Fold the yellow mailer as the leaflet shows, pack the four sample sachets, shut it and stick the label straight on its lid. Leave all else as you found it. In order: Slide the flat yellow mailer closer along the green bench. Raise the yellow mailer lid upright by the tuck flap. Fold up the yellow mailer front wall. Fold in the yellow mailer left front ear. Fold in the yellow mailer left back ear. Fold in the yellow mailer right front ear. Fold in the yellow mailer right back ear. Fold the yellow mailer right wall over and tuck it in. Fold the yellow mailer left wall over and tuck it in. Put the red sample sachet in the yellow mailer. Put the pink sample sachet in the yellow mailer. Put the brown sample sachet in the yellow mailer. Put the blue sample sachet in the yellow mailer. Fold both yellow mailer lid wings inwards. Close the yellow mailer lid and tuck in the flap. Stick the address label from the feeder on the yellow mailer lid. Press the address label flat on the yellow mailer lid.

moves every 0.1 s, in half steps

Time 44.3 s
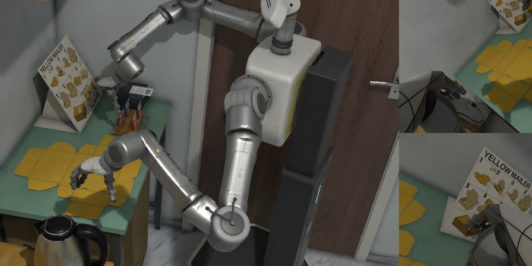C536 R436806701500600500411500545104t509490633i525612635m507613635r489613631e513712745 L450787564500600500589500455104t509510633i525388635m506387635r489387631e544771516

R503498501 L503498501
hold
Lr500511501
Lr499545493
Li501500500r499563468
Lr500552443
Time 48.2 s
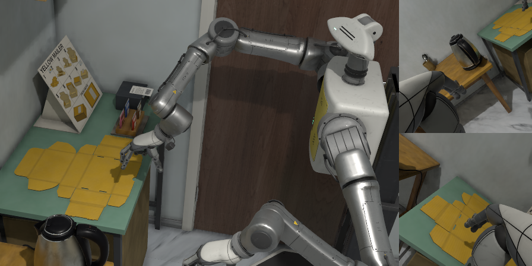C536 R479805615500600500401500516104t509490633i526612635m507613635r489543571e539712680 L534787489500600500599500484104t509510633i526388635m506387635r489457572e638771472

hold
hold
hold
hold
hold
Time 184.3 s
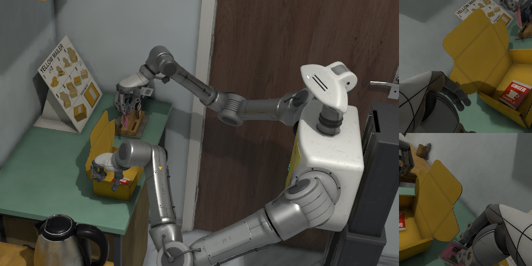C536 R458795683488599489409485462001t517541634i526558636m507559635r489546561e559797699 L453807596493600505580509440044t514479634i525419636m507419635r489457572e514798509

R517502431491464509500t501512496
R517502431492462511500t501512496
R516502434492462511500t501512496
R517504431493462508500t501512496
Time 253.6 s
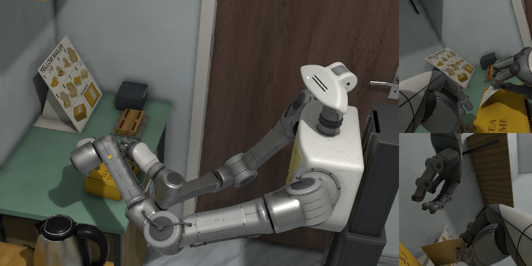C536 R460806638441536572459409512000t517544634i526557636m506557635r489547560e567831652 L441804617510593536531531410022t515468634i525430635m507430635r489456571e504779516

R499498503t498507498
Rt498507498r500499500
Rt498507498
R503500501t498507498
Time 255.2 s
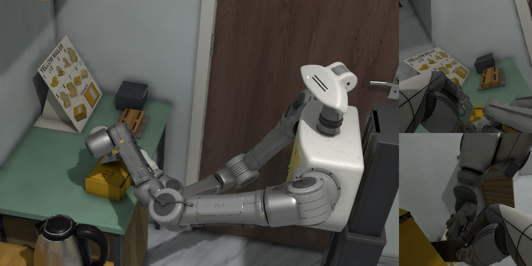C536 R459813638441535573459409510000t517544634i526557636m506558635r489546560e568832652 L447812645510593536531531410022t515468634i525430635m507430635r489456571e506779539

Rt497507498 L510528497
Rt497507498 L508524498e503506501
Rt497507498 L506520499
Rt497506497 L503518496
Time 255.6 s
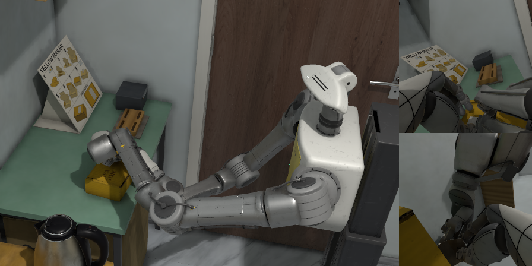C536 R460813638441535573459409510000t517544635i526557636m506558635r489546560e569832652 L448817645510593536531531410020t516467634i525430635m507430635r489456571e507781538

Rt497507497 L505522497
Rt497508497 L505524497t499503501
Rt497510497m500496498 L504524500t499505502
Rt497511496i499497499 Lt498508503
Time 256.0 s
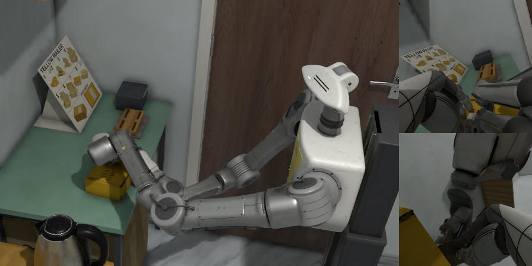C536 R460813638441534573459409510000t517544634i526556636m507558635r489546560e569832652 L448818644509593536531531410015t517462632i525430635m507430635r489456571e507782538

Rt497511496r500501500 Lt498510503
Rt497512496i499496499m500495498 Lt498512503
Rt497509497i500497499m500496498 Lt498513503
R500498500t499503499i500499499m500499499r500499500 Lt497515504
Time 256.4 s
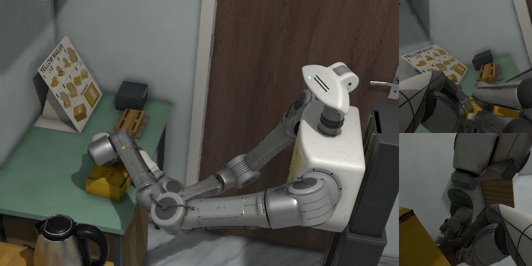C536 R460813638441534573459409510000t517544634i526556636m507558635r489547560e569832652 L448818644509593536531531410016t517462632i525430635m507430635r489456571e507782538

R498496501t500499500i500501500m500501500 Lt497516504
R497496499 Lt497517504
R497496499t500499500i500501500m500501500 Lt497518503
R497496499t500499500i500502500m500502500 Lt497519503
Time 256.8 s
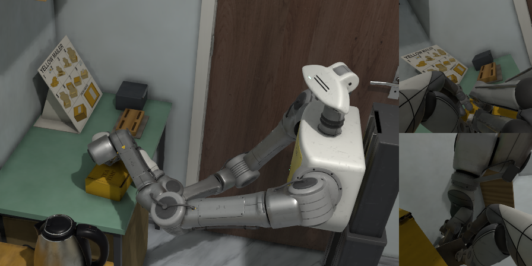C536 R460812638441534573459409510000t517542635i526557636m507559635r489546560e568831651 L448817645509593536531531410017t516463633i525430635m507430635r489456571e507782538

Rt500498500i500504500m500504500 Lt497519503
R504496498t499494499i500508500m500507500r500499503 Lt496520503
R511494496t499492499i500508500m500506500r500499506 Lt496521503
R512494498t499493499r500499506 Lt496522503
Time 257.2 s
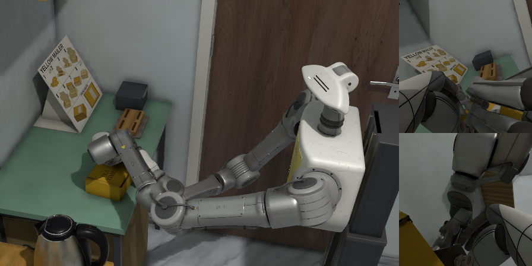C536 R460812637441535573459409510019t515531635i526565636m507566635r489545565e569832651 L448817645509593536531531410017t516464634i525430635m507430635r489456571e507782539

R512492500r500499506 Lt496523503
R512492500t500502499r500499505 Lt496524502
R512494498t501505499 Lt496524502
R511494496t501506498 Lt496524502
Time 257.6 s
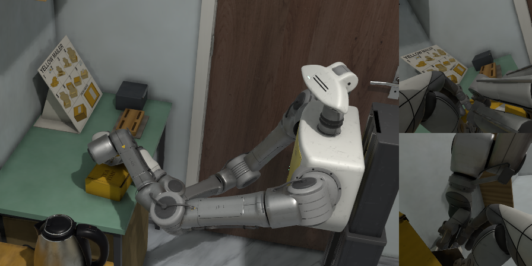C536 R461812637440535573459409510022t515528635i526567636m507567635r489544570e569832651 L448817645509593536531531410019t516466633i525430635m507430635r489456571e507782538

R511494496t501508498r500500501 Lt496524502
R513492495t502508498 Lt496525502
R513492495t502509498
R511492496
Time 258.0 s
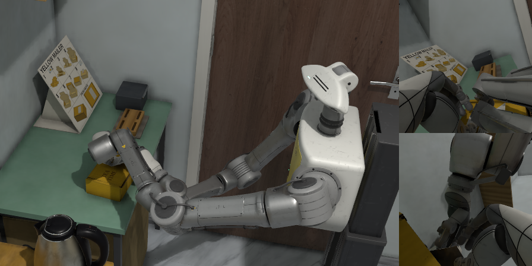C536 R463811637441535573459409510020t515531634i526567636m507567635r489544571e570832652 L448817645510593536531531410022t516468633i525430635m507430635r489456571e507782539

R511492496t502509498 Lt496523503
Rt502509498
hold
Rt502508498 Lt496522502
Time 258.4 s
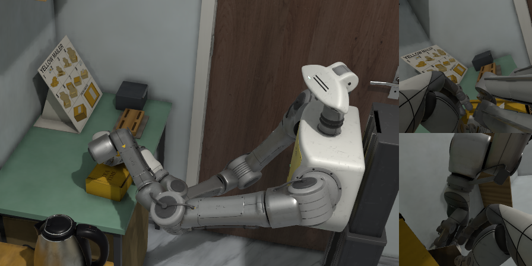C536 R463811637441534573459409510017t516534634i526567636m507567635r489544571e571833652 L448817645510593535531531410021t516468634i525430635m507430635r489456571e507782539

Rt501508498
hold
hold
hold
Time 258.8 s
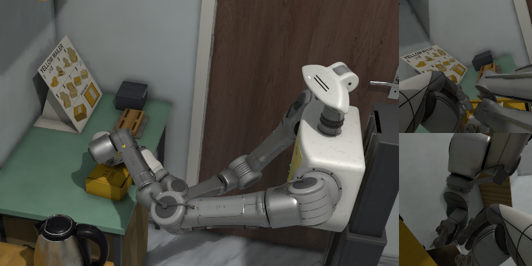C536 R464811637441534573459409510015t516535634i526567636m507567635r489544571e571833652 L448817645509593535531531410021t516468634i525430635m507430635r489456571e507782539

R506496494 Lt496522502
R509494495
R509494495t501505499
R509492495 L501528497
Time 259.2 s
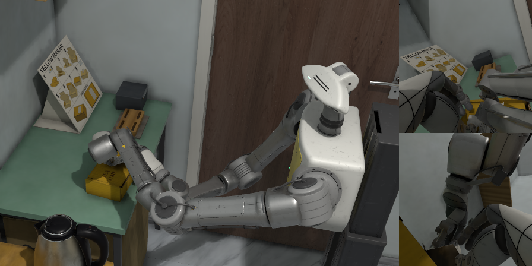C536 R464811636441535573459409510015t516535634i526567636m507567635r489544571e571833651 L448817645510593535531531410021t516468634i525430635m507430635r489456571e507782539

Lt496521502
hold
Rt501505498
hold
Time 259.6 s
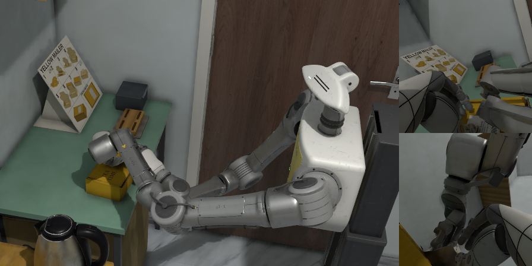C536 R465810636441534573459409510011t517539633i526567636m507567635r489544571e571833651 L448817645509593535531531410021t516468634i525430635m507430635r489456571e507782539

Rt500498501
Rt499495502
R499502503t499496501 Lt496521503
hold
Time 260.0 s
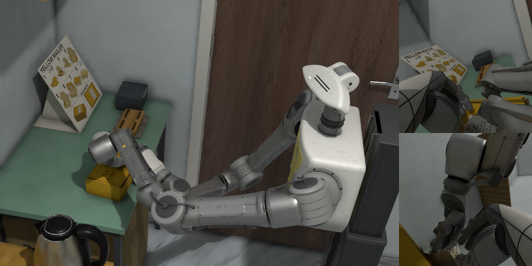C536 R465810636441534573459409510015t516535634i526567636m507567635r489544571e572833651 L448817645509593536531531410021t516468634i525430635m507430635r489456571e507782539

Rt500499500 Lt496520503
hold
R498502501 Lt496521502
R496504502
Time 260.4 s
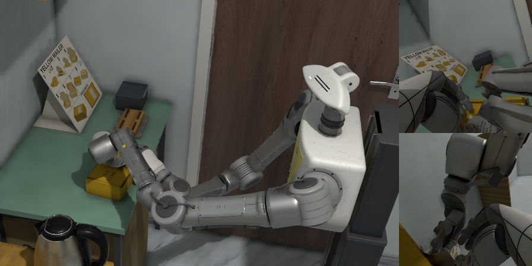C536 R465810636441534573459409510016t516534634i526567636m507567635r489544571e572833651 L448817645509593535531531410021t516467635i525430635m507430635r489456571e507782539

Lt496521501
R498502501
hold
hold
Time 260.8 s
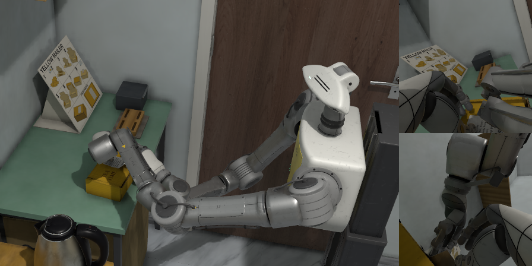C536 R465810636441534573459409510016t516534634i526567636m507567635r489544571e571833651 L448817645509593535531531410021t516468633i525430635m507430635r489456571e507782539

R504500500
R508498498
R510498497
R512496498499500498500
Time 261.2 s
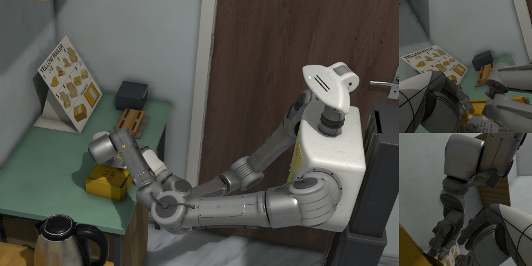C536 R466810635441534573459409510016t516534634i526567636m507567635r489544571e572834651 L448817645509593535531531410021t516468633i525430635m507430635r489456571e507782539

R525488495493496492500e515506506 Lt497520502
R540480494486490487500e519506514 L501524497
R546476500480486481500e522504527 L501512497
R545478512479484478500e525508525 L504498498
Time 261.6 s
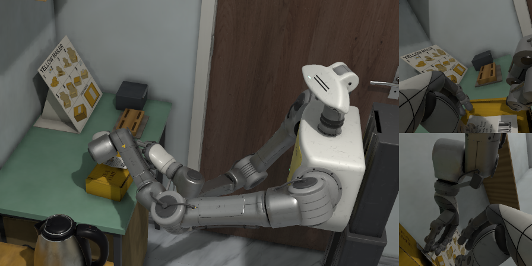C536 R474807635440548564449415515016t516534634i526567636m507567635r489544571e576835654 L448817645510593535531531410022t515469633i525430635m507430635r489456571e507782539

R538480532479482478500e537512518 L515488494t497519503
R532482546479480478500 L528484489
R530482554481480478500 L535494490t499508501
R529484557481480478500 L530506493t500499500
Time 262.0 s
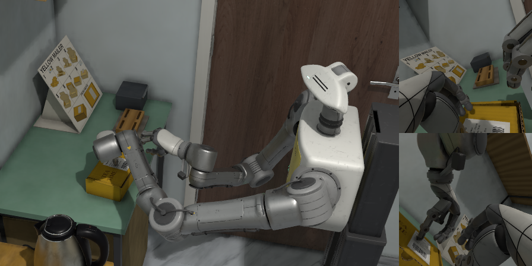C536 R481804643441566547434428518016t516534634i526567636m507567635r489544571e584837660 L453815644509593536531531410038t513485636i525430635m507430635r489456571e507783534

R527486558480480477500 L520518496t502487499
R526488559480480477500 L510522497t503485498
R523488558481480478500e508482560 L506522499t502486498
R523490558480480477500e506478565 L503514501t502491499
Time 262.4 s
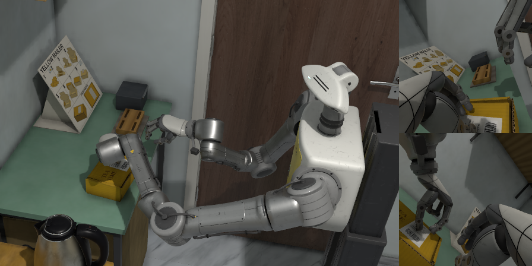C536 R486803655447580528420442517016t516534634i526567636m507567635r489544571e587835670 L454817643510593535531531410020t516466634i525430635m507430635r489456571e507786532

R523488558480480477500e506472565 L507498501t501496500
R525486557480480477500e506470565 L514484497
R525486557480480477500e509466566 L527480492t500501500
R524486551481482478500e509466561 L539486488t499503500
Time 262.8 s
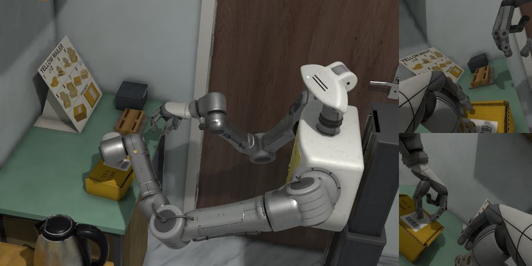C536 R491801666459591509410458511016t516534634i526567636m507567635r489544571e589829684 L458815642510593535531531410018t516465634i525430635m507430635r489456571e507787530

R517490532488488486500 L533500489t499504501
L520512491
R502500499 L509518495
L505518497
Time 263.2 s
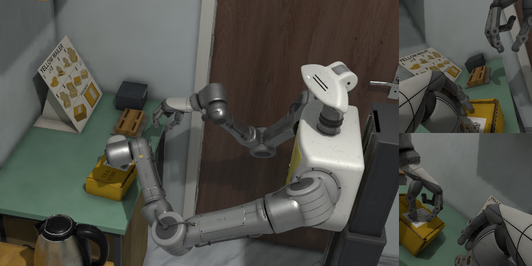C536 R492800669463593504408462510016t516534634i526567636m507567635r489544571e591826689 L461817641510593536531531410021t515468635i525430635m507430635r489456571e509790526

hold
L502506499t500501500
L499486503t500503500
L496464497500498500500
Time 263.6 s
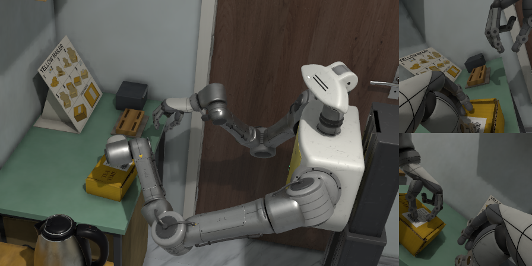C536 R492801669463593504408462510016t516534634i526567636m507567635r489544571e591826689 L461816642510593535531531410022t515468634i525430635m507430635r489456571e509790527

L494446473496490502500
L495444446493482504500
L495452421491474505500
L495462409489468506500t500499500
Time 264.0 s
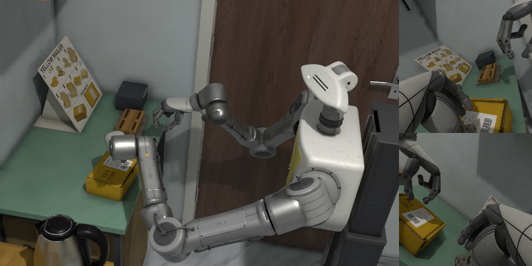C536 R492800669462593504408462510016t516534634i526567636m507567635r489544571e591826689 L459806630502595532543528414023t515469634i525430635m507430635r489456571e507787518

L495466404488466507500
L496468406488466507500
L495468404488466507500
L495468404487466505500
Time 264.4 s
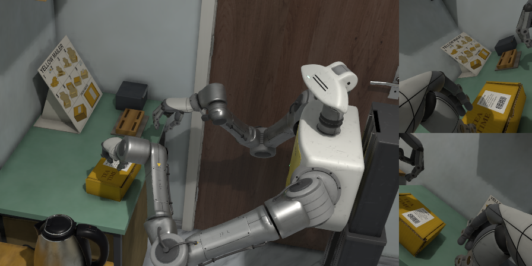C536 R492800669462593504408462510016t516534634i526567636m507567635r489544571e591826689 L458799610490597523562524425022t515468634i525430635m507430635r489456571e509788504

L494468403487466505500
L495470412487468505500
L498480442490480503500
hold
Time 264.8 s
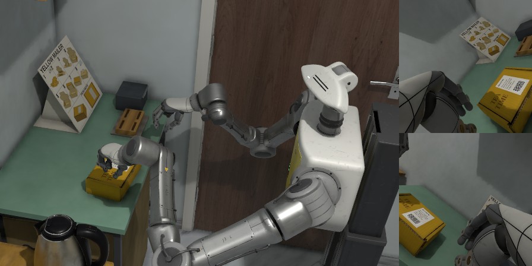C536 R492800669462593504408462510016t516534634i526567636m507567635r489544571e591826689 L456795595484598515574521436022t515468634i525430635m507430635r489456571e511786495

hold
L500500500498500501500
hold
hold
hold
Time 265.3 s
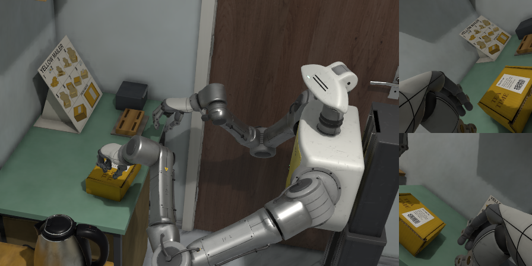C536 R492800669462593504408462510016t516534634i526567636m507567635r489544571e591826689 L456795595484598514574521436022t515468634i525430635m507430635r489456571e510786495

hold
R504496498
L503498501
R504496498
hold
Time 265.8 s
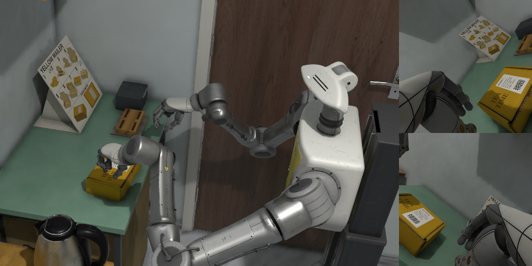C536 R493800668462593504408462510016t516534634i526567636m507567635r489544571e591826689 L456795595484598514574521436022t515468634i525430635m507430635r489456571e510786495

hold
hold
hold
hold
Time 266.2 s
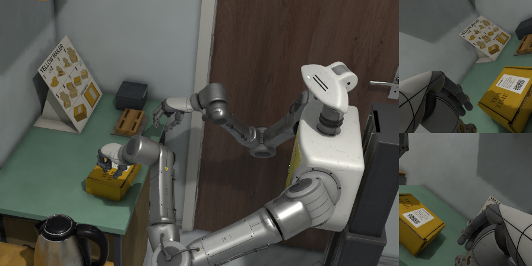C536 R493800668463593504408462510016t516534634i526567636m507567635r489544571e591826689 L456795595484598514574521436022t515468634i525430635m507430635r489456571e510786495

hold
hold
hold
hold
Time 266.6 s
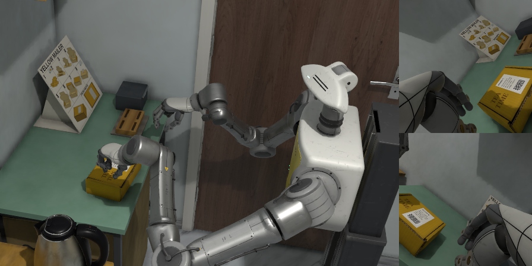C536 R493800668463593504408462510016t516534634i526567636m507567635r489544571e591826689 L456795595484598514574521436022t515468634i525430635m507430635r489456571e510786495

done
